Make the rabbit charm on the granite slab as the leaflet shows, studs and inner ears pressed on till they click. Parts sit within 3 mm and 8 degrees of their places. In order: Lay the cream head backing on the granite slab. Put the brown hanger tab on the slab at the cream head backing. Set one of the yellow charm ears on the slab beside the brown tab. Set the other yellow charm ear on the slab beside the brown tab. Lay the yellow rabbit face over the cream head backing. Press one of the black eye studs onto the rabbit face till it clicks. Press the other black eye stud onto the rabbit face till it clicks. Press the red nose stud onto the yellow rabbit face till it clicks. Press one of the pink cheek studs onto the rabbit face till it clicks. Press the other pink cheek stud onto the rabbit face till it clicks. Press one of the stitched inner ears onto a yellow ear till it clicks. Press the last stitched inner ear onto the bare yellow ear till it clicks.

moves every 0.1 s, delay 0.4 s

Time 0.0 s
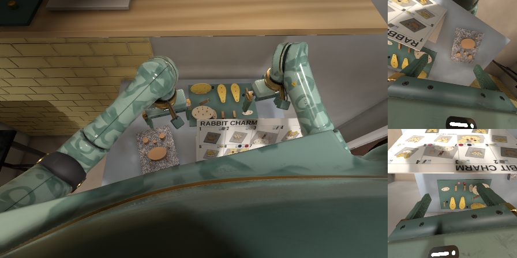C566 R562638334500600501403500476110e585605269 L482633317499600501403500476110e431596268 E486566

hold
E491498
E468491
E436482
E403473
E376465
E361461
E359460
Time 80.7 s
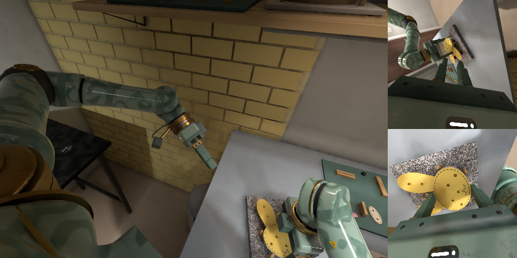C542 R563637290500600501485501401083e575607223 L515602325559561448488571569024e416547335 E540541

hold
hold
hold
hold
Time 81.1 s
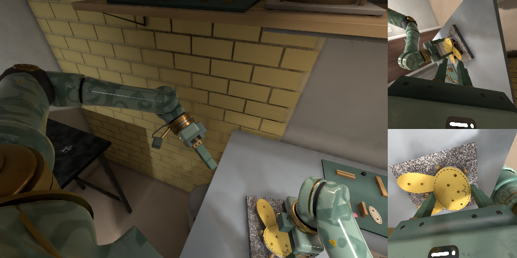C542 R563637290500600501485501401092e575607223 L515602325559561448488571569024e416547335 E540541

R500491499 L500500505504504500497
R502483497 L501502513508509500500
R509481483501500499500 L503507523514515500500
R518483467502500499500 L505512531519520501500
R525488455503500498500e535497460 L505517537523523503500
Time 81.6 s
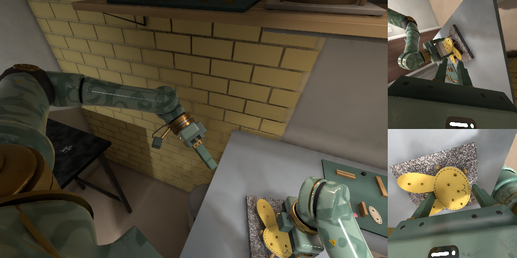C542 R563635290500600500484500401091e576606224 L515602326558562448490569571022e416547335 E540541

R528493451502500498500e530498452 L505522539524524505500
R530497450502500498500e522500447 L504528541525524507500
R532498451502500498500 L504533543525524509500
R533499452502500498500 L504538543526523510500
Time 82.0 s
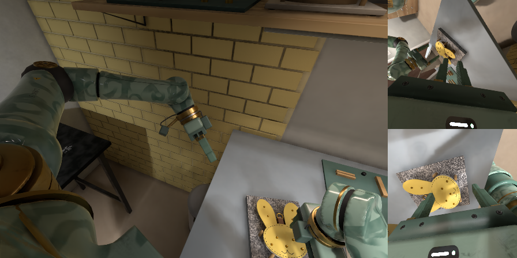C542 R570628278503600504485504401091e588604214 L516607339543576451511549586021e427547340 E540541

R535500453502500498500 L504541543526521511500
R537502454502500498500 L503540538523518511500
R539503455502500497500 L502535532519514509500
R541503457502501497500 L502526523514509506500
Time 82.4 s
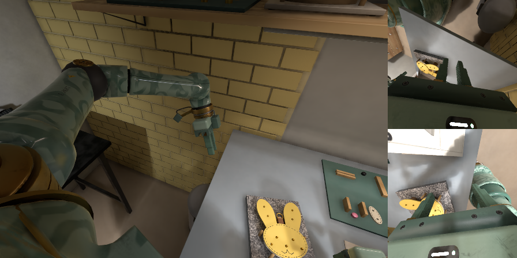C542 R583627258506600508485509402091e594604190 L518620357519594471539520590021e444549345 E540541

R542503459502501497500 L501517514510505504500e514503499
R544505460502500497500e471506472 L500509507506503502500
R544507462502500497500e466512486 L500502502502501501500
R540508466501501497500e469514497
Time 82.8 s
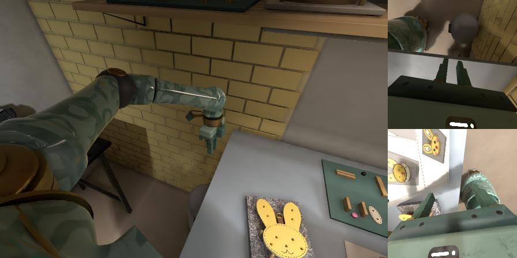C542 R599628239508599512485513402091e588605168 L520635370502600495556503583021e457554345 E540541

R534509472501501497500e476512504
R523510480e483510506
R513509488e488507506
R506505494500500499500e493503504
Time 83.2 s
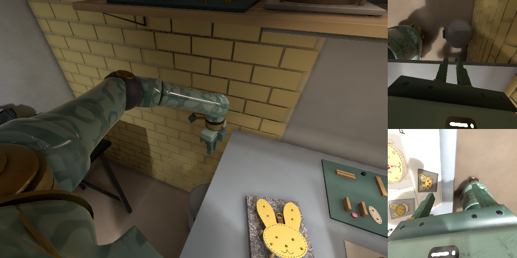C542 R617630224512598516485517403091e576609161 L520637372500600500558500581021e459554345 E540541

R502502498e497501501
hold
hold
hold
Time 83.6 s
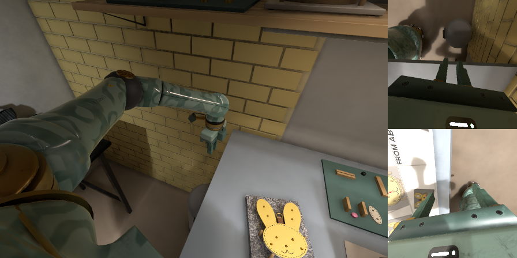C542 R623633218513598516486518403091e570612163 L520637372500600500558500582021e459554345 E540541

B502495499
B505487498
B509477497
B513468496
B516459495
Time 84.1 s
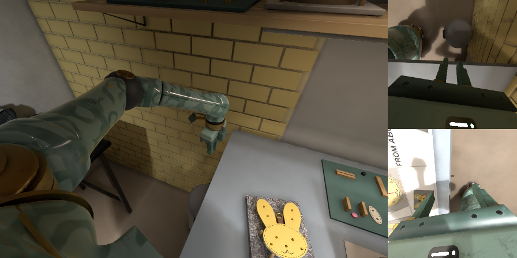C542 R623633218513598516486518403091e571612162 L520637372500600500558500582021e460554344 E540541

B518452494
B520447493
B522442492
B524438492
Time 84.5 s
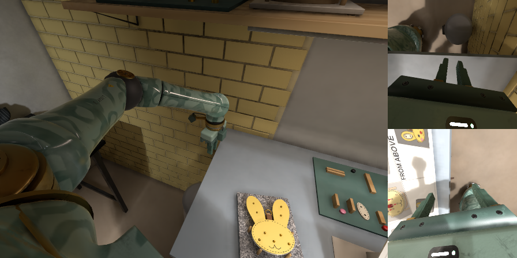C542 R624633218514598516486518403091e570612163 L520637372500600500558500582021e460554344 E540541

B525436492
B525436492
B524437492
B523439492
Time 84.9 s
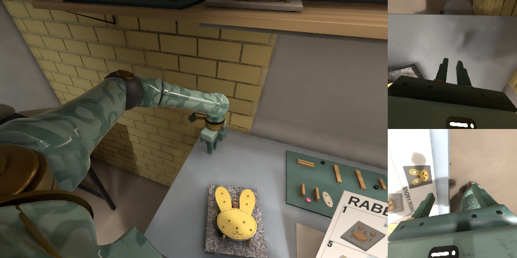C542 R623633218514598516486518403091e574612161 L520637372500600500558500582021e463554343 E540541

B522443492
B520448493
B517455494
B514463495
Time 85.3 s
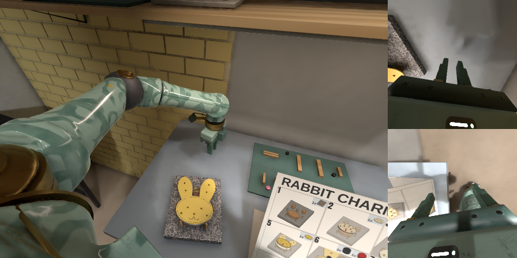C542 R623633218513598516486518403091e573612161 L520637372500600500558500582021e463554344 E540541

B511471496
L498500501 B508480498
B504490499
B503496499
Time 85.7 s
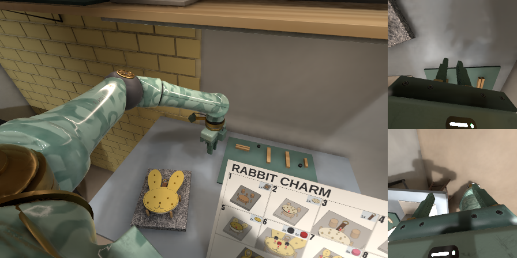C542 R623634218513598516486518403091e571612162 L520637372500600500558501582021e461554344 E540541

B504495499
B509489499
B513483498
B518477496
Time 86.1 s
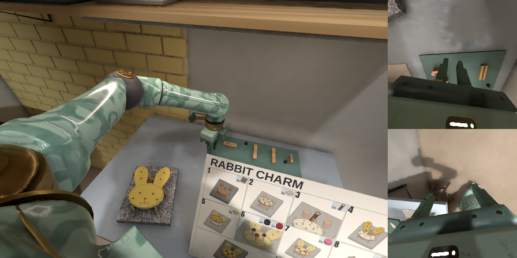C542 R623633218513598516486518403091e570612163 L520637372500600500558500582021e459554345 E540541

B521473495
B524469495
B526466495
B528464495
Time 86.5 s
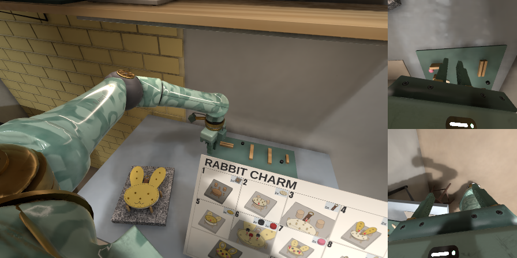C542 R623633218514598516486518403091e572612163 L520637372500600500558500582021e461554345 E540541

B529463495
B530462495
B529462494
B528464494
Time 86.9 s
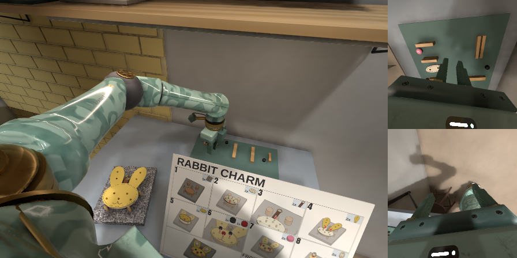C542 R623633218514598516486518403091e573612162 L520637372500600500558500582021e462554345 E540541

B526466495
B524469496
B521473496
B517478496
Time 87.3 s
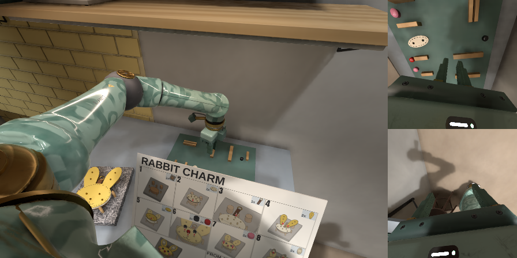C542 R623633218513598516486518403091e572612162 L520637372500600500558500582021e462554345 E540541

B513483497
B509489498
B504495499
hold
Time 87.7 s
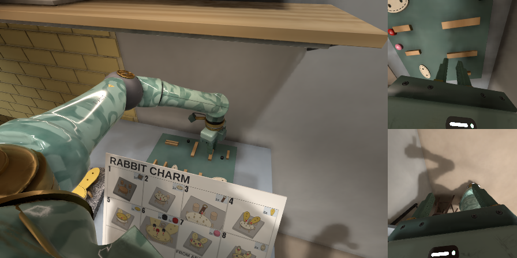C542 R623634218513598516486518403091e569612163 L520637372500600500558501582021e459554345 E540541

hold
hold
hold
hold
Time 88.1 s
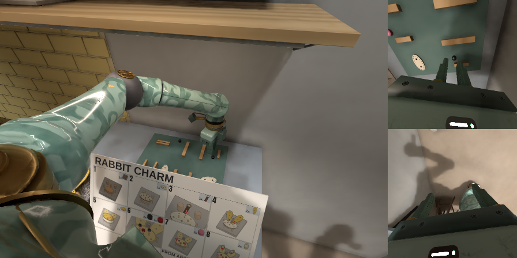C542 R623633218513598516486518403091e570612163 L520637372500600500558501582021e459554345 E540541

hold
L501503500500496500500
L504508500500492500500
L506515501500489500500
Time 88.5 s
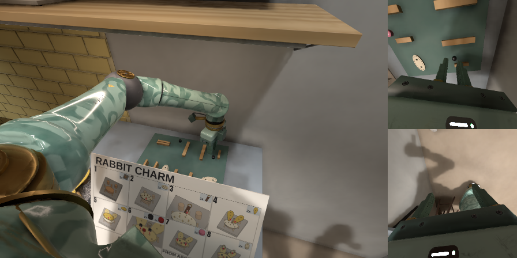C542 R623633218513598516486518403091e570612163 L520637372500600500558500582021e459554345 E540541

L506519501501488500500
L504518500501492500500
L501515500
L501511500
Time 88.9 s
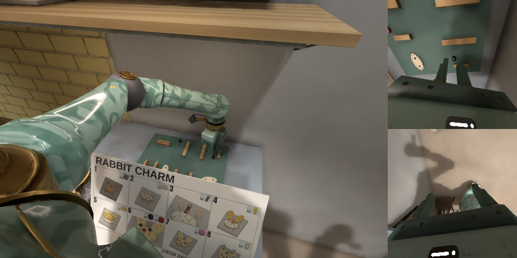C542 R623633218513598516486518403091e570612163 L521640372500600499551501586021e462556344 E540541

L500509500
hold
hold
hold
